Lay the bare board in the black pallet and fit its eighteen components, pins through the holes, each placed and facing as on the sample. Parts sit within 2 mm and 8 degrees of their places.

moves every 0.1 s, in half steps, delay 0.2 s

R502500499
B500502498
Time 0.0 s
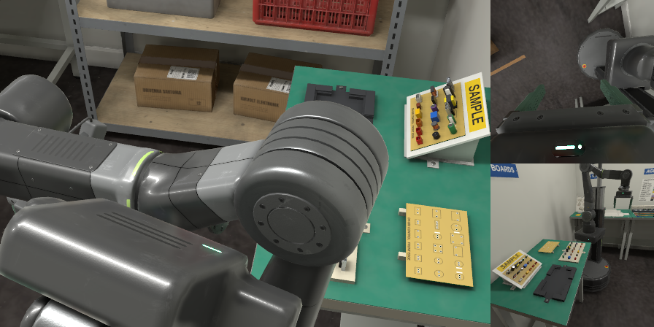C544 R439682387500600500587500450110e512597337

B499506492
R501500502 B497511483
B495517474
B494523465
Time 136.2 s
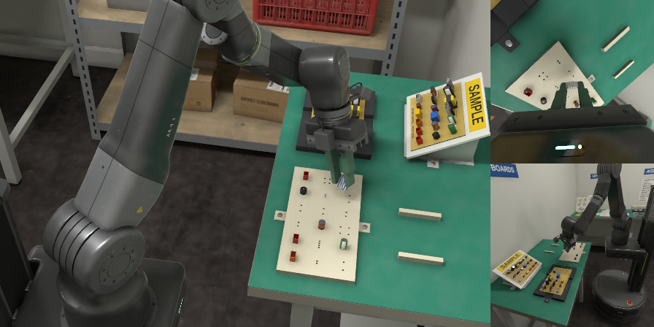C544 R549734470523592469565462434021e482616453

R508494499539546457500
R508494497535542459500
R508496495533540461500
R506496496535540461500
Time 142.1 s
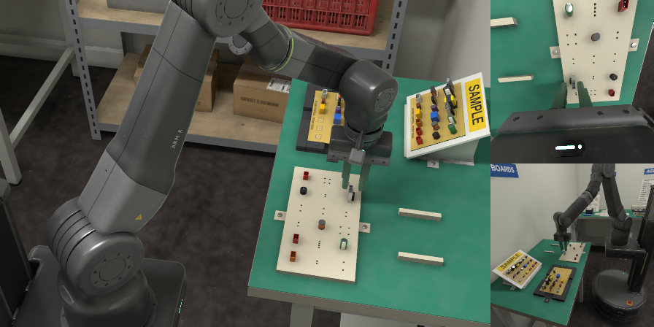C544 R553735469500600500402500518020e489615443

hold
hold
R500514498
R500530498
R498538498
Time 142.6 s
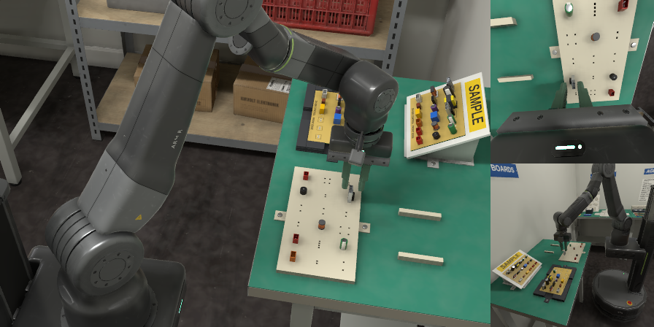C544 R553735469500600500402500518020e489614442

R498534498
R498520498
hold
hold
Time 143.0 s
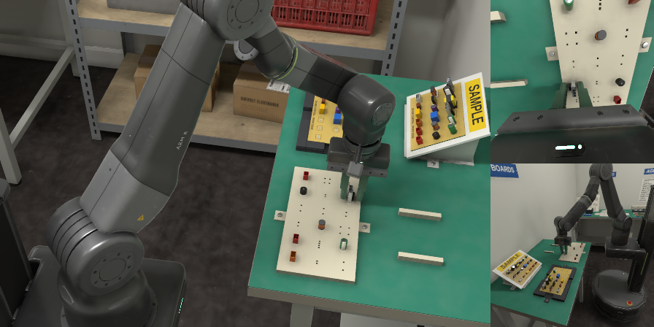C544 R553743469500600500402500518020e492617445

R500498498500500500487
hold
hold
hold
hold
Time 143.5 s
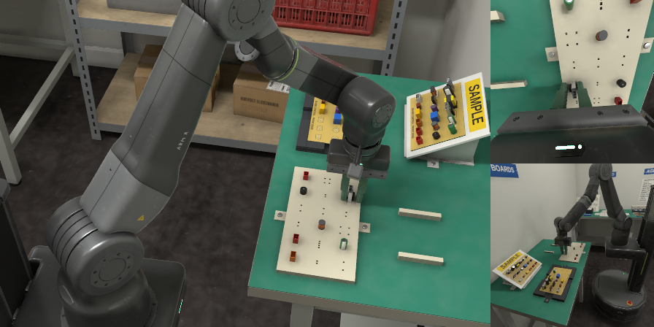C544 R553743469500600500402500518011e493618445

R498498500500500500495
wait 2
R498498498
R498494498
R498472498
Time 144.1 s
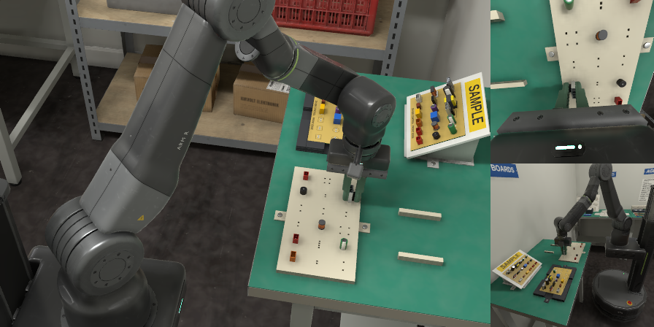C544 R553743469500600500402500518011e493618445

R498448506
R503444536
R508454572
R511474595
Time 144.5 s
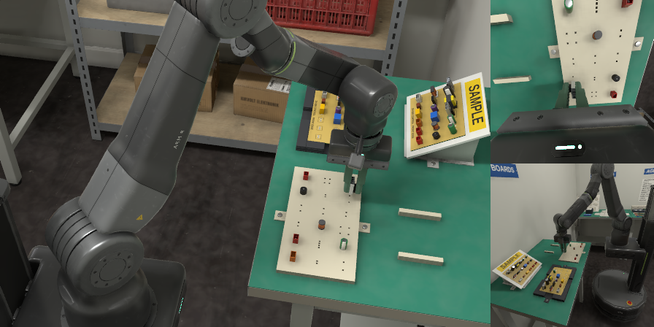C544 R553736470500600500402500518011e490616444

R512490605
R512498607
R512498607
R512496607
